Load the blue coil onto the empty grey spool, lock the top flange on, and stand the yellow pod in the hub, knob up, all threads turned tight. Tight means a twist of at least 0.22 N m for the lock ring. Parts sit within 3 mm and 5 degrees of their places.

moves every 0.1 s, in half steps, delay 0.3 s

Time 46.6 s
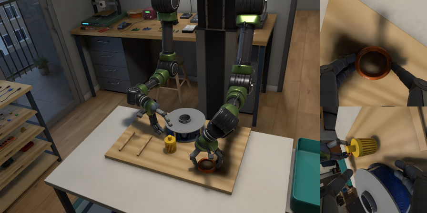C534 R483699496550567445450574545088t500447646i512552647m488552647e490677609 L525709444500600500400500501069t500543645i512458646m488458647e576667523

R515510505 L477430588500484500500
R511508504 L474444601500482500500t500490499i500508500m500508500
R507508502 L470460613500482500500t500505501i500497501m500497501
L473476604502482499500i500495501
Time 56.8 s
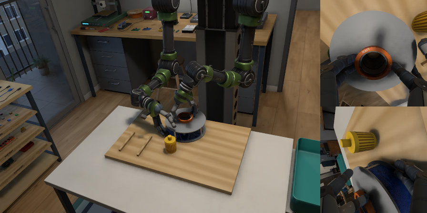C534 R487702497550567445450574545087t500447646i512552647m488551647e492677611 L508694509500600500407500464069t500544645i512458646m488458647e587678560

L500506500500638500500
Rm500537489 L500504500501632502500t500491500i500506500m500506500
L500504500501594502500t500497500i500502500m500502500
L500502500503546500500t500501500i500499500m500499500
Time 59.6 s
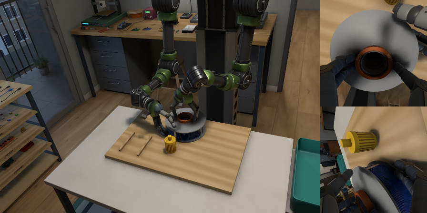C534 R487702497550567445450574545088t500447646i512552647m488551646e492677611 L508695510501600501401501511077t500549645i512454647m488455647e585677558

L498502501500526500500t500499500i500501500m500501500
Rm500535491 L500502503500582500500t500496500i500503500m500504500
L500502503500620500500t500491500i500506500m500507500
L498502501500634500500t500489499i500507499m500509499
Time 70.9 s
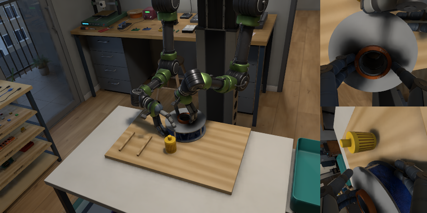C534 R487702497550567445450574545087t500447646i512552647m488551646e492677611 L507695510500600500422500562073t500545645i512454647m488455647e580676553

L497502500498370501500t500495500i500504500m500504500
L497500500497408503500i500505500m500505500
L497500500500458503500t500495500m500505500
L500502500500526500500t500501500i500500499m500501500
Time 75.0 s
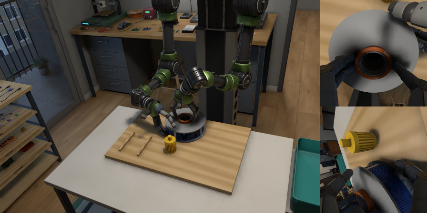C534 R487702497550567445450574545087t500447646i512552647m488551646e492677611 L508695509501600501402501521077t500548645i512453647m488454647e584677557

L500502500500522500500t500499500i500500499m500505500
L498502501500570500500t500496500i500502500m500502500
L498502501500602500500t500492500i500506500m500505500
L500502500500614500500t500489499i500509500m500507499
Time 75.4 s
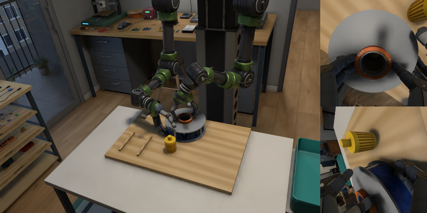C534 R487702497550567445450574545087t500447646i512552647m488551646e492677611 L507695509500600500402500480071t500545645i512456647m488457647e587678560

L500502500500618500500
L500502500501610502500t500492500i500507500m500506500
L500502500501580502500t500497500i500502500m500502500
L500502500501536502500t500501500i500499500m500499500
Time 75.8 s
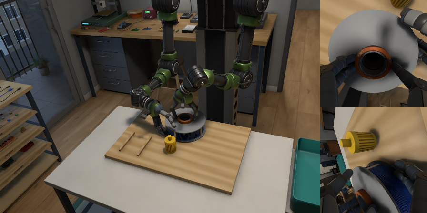C534 R487702497550567445450574545087t500447646i512552647m488551646e492677611 L507695510501600500406501534069t500543645i512457647m488458647e582677555

L500502500500478500500t500502500i500497500m500497500
L498502501502430499500t500503500i500496500m500496500
L498502501500398500500
L500502500500386500500t500502500i500499500
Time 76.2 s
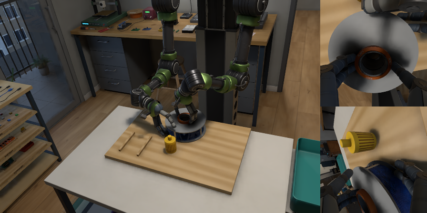C534 R487702497550567445450574545087t500447646i512552647m488551646e492677611 L508695510500600500428500569071t500545645i512456647m488457647e579676551

L500502500500384500500
L499502498498390501500t500496500i500504500m500504500
L497502500498422501500t500495500i500505500m500505500
L498502501498464501500t500495500i500505500m500505500
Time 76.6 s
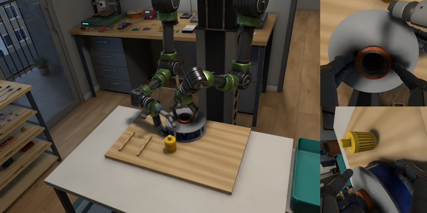C534 R487702497550567445450574545087t500447646i512552647m488551646e492677611 L508695510501600500404501529077t500547646i512453647m488453647e583677556

L500502500500522500500t500501500i500505500m500501500
L500502503500570500500t500498500i500502500m500502500
L500502500500602500500t500493500i500504500m500505500
L498502501500614500500t500488499i500506500m500508500
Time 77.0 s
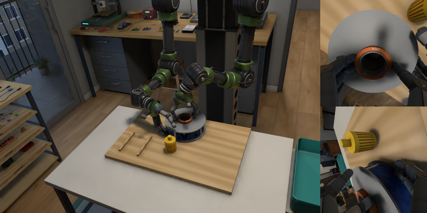C534 R487702497550567445450574545087t500447646i512552647m488551646e492677611 L507695509500600500402500480071t500545646i512456647m488456647e587678560

L498502501500616500500i500507500
L500502500501610502500t500489498i500508499m500508499
L500500500501580502500t500489499m500509499
L500500500501544502500i500509499
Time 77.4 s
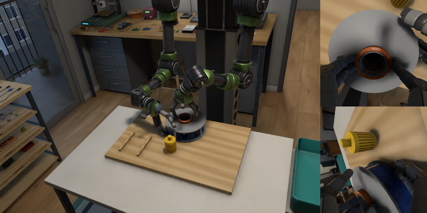C534 R487702497550567445450574545087t500447646i512552647m488551646e492677611 L507695510501600500406501534070t500544645i512457647m488457647e582677555

hold
hold
hold
Lt500492500i500506500m500506500
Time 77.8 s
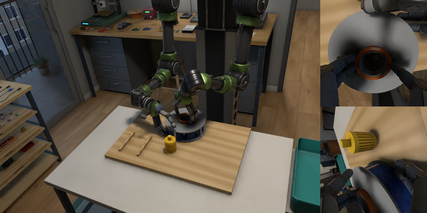C534 R487702497550567445450574545087t500447646i512552647m488551646e492677611 L507696510500600500428500570069t500543645i512457647m488457647e578676551

L501502502t500497500i500502500m500502500
Lt500501500i500499500m500499500
L501502502500492500500t500502500i500498500m500498500
Rm500536490 L500502500502458499500t500503500i500497500m500497500
L500502500500420500500t500503500i500497500m500497500
L500502500500390500500
L500502500500378500500
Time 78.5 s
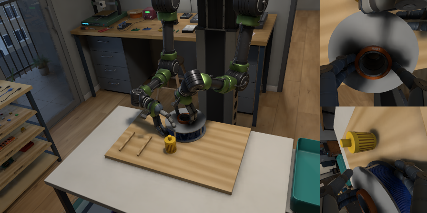C534 R487702497550567445450574545087t500447646i512552647m488551646e492677611 L508695510500600500428500569073t500546645i512456647m488455647e578676551

L500502500500374500500
L500502500498380501500t500495500i500504500m500504500
L498502501498414501500i500505500m500505500
L498502501t500495500i500505500m500505500
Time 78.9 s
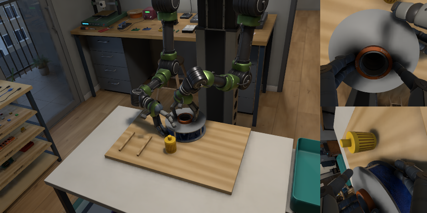C534 R487702497550567445450574545088t500447646i512552647m488551646e492677611 L508695510501600501403501525078t500548645i512453647m488453647e583677556

Lt500501500i500505500m500505500
L500502500500502500500t500499500i500501500m500501500
L500502500500528500500t500489499i500507499m500507499
L500502500500554500500t500479497i500514498m500514498
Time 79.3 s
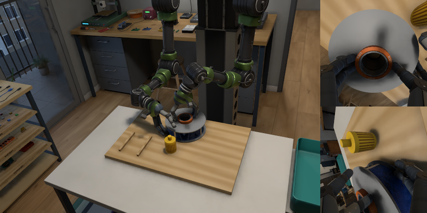C534 R487702497550567445450574545088t500447646i512552647m488551646e492677611 L508695510500600501405500470071t500545645i512456647m488457647e587678560

L500502500500576500500t500472494i500521497m500520497
L500502500500584500500t500473495
L500502500500586500500t500472494i500522497m500521497
L500500500501582502500t500473495
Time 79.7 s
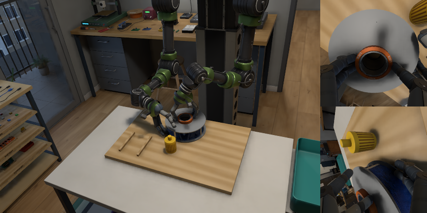C534 R487702497550567445450574545088t500447646i512552647m488551646e492677611 L508696510500600501401500487068t500543645i512458646m488459646e586678559

L500500500501574502500
L500500500501562502500
L500500500500540500500
L500500500500522500500
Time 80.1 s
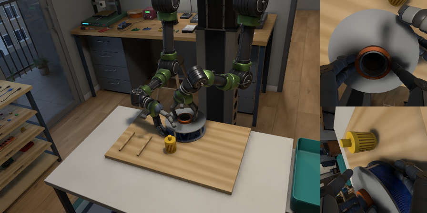C534 R487702497550567445450574545088t500447646i512552647m488551646e492677611 L508696510501600500406500534067t500543645i512458646m488459646e582677555

hold
hold
Rm500535491
hold
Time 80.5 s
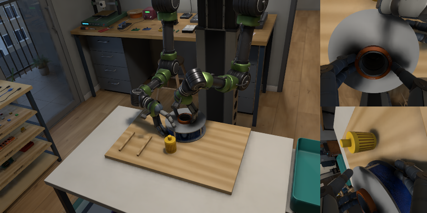C534 R487702497550567445450574545088t500447646i512552647m488552646e492677611 L508696509501600500415501553067t500543645i512458646m488459646e580676553

Lt500486498i500511499m500511499
Lt500501500i500501500m500501500
L500498503t500501500i500499500m500499500
R501516502 L500494503t500502500i500497500m500497500
R501512502 L498488501t500503500i500497500m500496500
R498506501 L497478497498502501500t500506500i500494500m500494500
R492498499 L495470491494504502500t500499501i500501500m500509500
R479488497 L489468483487506503500t500499501i500501500m500512500
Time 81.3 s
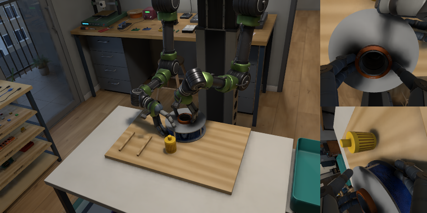C534 R487702497550567445450574545088t500447646i512552647m488552646e492677611 L508695510500600500416500554072t500545645i512455646m488457646e580676553

R462482496498502501500m500530491 L482472473478510505500t500499500i500501500m500512500
R444474493497504503500m500513496 L473482462470514508500i500499500m500512500
R428472493495508504500m500503499 L471490454464516510500m500512500
R417468495493512504500m500489503 L468496451461518510500t500499500i500501500m500508500
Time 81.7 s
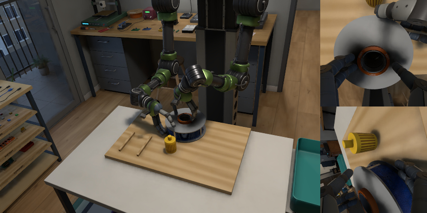C534 R486700496550567445450574545094t500447646i512552647m488564645e492677610 L507691508499600497417501556073t500547645i512453646m488461647e578676551

R410466496491516505500m500479505 L468498451461520510500t500494500i500505500m500500499
R407466495491518508500m500479504 L468498451461520510500t500496500i500504500m500503500
R405468497491520508500m500485502 L470498449459520511500t500489500i500511500m500504500
R404468495491522508500 L470498449459518511500t500488500i500512500
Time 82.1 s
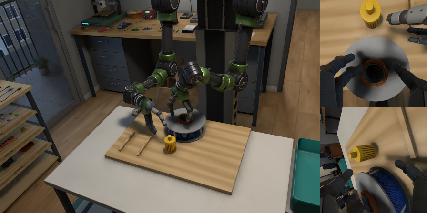C534 R475696495547567442451574546099t500447646i512552647m488574643e489677607 L502688500494598479422508562067t500547645i512453646m488474647e576676550

R408470497492522506500 L470500449459518511500t500488500i500512500m500503500
R414472497492520506500 L469500448459518511500t500488500i500512500
R431478499494516505500 L471500451461518510500t500490500i500512500
R449484499495510504500 L474500454464516510500t500498500i500502500m500503500
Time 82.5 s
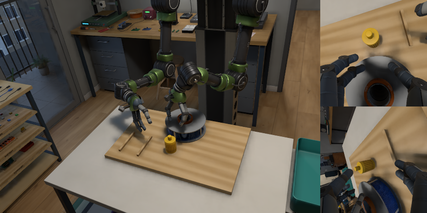C534 R456689494536565433454575547088t500447646i512552647m488553646e484676605 L496687490484589457429520568047t500535645i512465646m488477646e576676551

R472492501497506503500 L479500463471514509500t500498500i500502500m500500501
R487496500 L485500473480510507500t500499500i500501500m500501500
L491500484487506503500t500494499i500505499m500502499
Lt500499500i500501500m500500499
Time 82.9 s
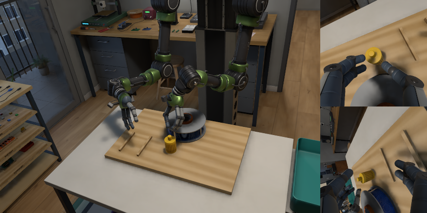C534 R445685493529563428456575549088t500447646i512552647m488553646e481675603 L490686482474576441435531569032t500526645i512474647m488479646e577676552

Lt500497499i500502499m500502499
Lt500501501i500501501m500498501
hold
hold
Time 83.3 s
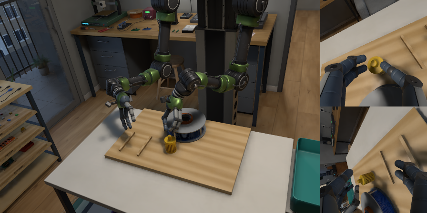C534 R444685493528563427456575549088t500447646i512552647m488553646e481675603 L488686478470571436437535569027t500522645i512477646m488480646e578676552

Li500501500
hold
R503502500 L504502502
hold
hold
R503500500 L503502500
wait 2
L503506500
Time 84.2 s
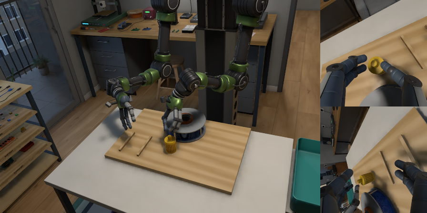C534 R444685493528563427456575549088t500447646i512552647m488553646e481675603 L489686478470571436437536569028t500523646i512478647m488478647e578676552

L502510499
L499518496
L499524493
L497528490498502501500
L498530488
L497526490
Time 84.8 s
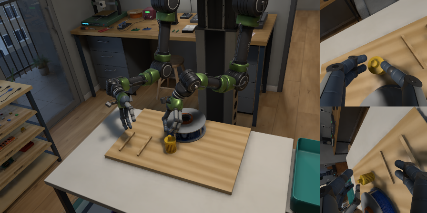C534 R444685493528563427456575549088t500447646i512552647m488553646e481675603 L489687478470571436437535569028t500523646i512478647m488478647e578676552

L498522491t500495500i500505500m500505500
L498516494t500494500i500506500
L499512496t500494500m500506500
Lt500494500i500506500m500506500
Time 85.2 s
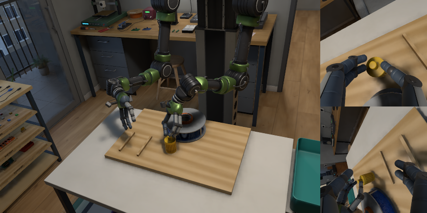C534 R444685493528563427456575549088t500447646i512552647m488553646e481675603 L488692476470570436437536569028t500523646i512478647m488478647e578676552

Lt500495500i500506500m500506500
Lt500495500i500506500m500500499
Lt500500499i500506500
Lt500501500i500506500m500500499
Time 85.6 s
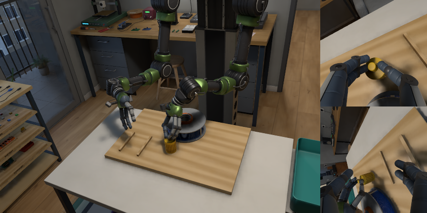C534 R444685493528563427456575549088t500447646i512552647m488553646e481675603 L487694475469570436437536569014t500515646i512485647m488484647e578676552

Li500506500
Lt500498500i500501499
Lt500495498i500502498m500504499
Lt500492497i500504497m500507498
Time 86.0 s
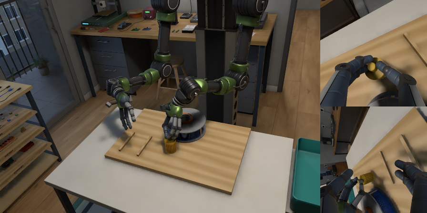C534 R444685493528563427456575549088t500447646i512552647m488553646e481675603 L487694475469570436437536569010t500514645i512491647m488483647e578676552

Li500503498
L503496500t500498500i500499500m500504499
L503488500i500498501
L501472502
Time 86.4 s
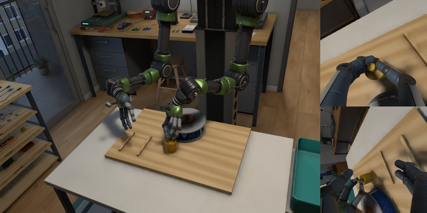C534 R444685493528563427456575549088t500447646i512552647m488553646e481675603 L487694475470570436437536569005t500512645i512495645m488483647e578676552

L503450503501498502500t500497499i500500501
L505428509501496502500m500505499
L507410515500492500500i500501500
L515410527500486500500t500495498i500502499m500506498
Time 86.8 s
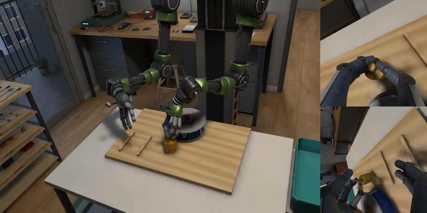C534 R444685493528563427456575549088t500447646i512552647m488553646e481675603 L487691475470570436437536569007t500513645i512494645m488483647e577676551

L521422540500478500500
L531446555500468500500t500494498i500503499m500507498
L537468568500460500500t500493497m500508497
L542486577500456500500i500503499
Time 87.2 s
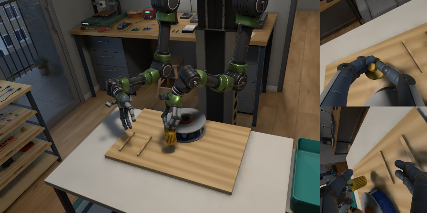C534 R444685493528563427456575549088t500447646i512552647m488553646e481675603 L489677478473571435433535566006t500512645i512495646m488483647e575675550

L543496581500454500500t500493497m500509497
L545500583500452500500
L545502583500452500500
L543504579500454500500
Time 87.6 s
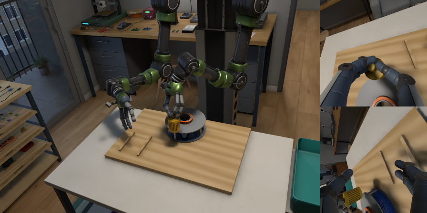C534 R444685493528563427456575549088t500447646i512552647m488553646e481675603 L495672489488571430421535550004t500511645i512498645m488483647e578676556

L538504573500458500500
L532506559500464500500
L525504545500474500500
L515504527500484500500
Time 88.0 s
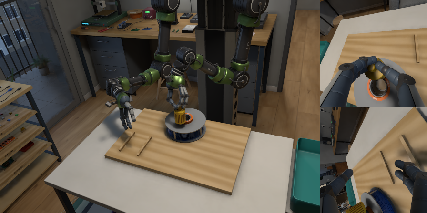C534 R444685493528563427456575549088t500447646i512552647m488553646e481675603 L502672500504571429411535529003t500511645i512498644m488483647e581677560

L509502513
hold
hold
hold
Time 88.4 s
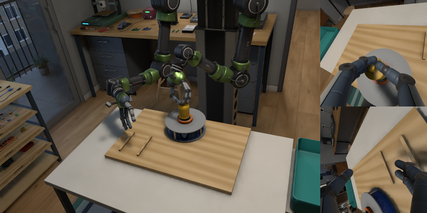C534 R444685493528563427456575549088t500447646i512552647m488553646e481675603 L506672509517571431407535513003t500511645i512498644m488483647e582677562

L501502502
L501504502
L501510502
L503514503
L503520503
L503526503
